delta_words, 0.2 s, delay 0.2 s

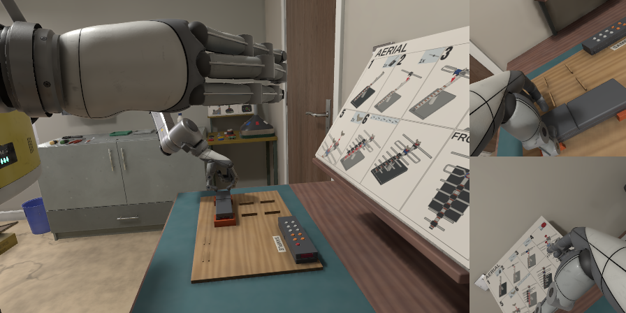R -14 -15 306, 49 14 86, 87 -1 -49, 104, tips 9 -10 133, 25 112 135, 7 113 135, -11 113 131. L -62 342 869, 1 99 -11, -99 0 -10, 16, tips 16 -27 122, 18 -72 124, 7 -47 80, -11 -43 71. Base. Camera 410, -2 25 97, 100 6 0

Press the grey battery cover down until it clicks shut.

R right 0 tipaway 0 L down 3 close 7t500497500i500504499m500500500r500500500 B500500500
